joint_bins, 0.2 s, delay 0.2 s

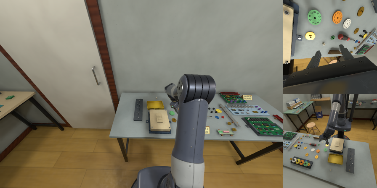R joints 5 42 80 -35 66 -28, 529 -157 922, -10 -52 -85, 66 -67 33, 64. Torso joints 469. Base. Camera 27 155 1504, 77 1 -64, 2 -100 0

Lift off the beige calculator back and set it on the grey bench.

122 117 141 165 116 160 149 128 128 128 128
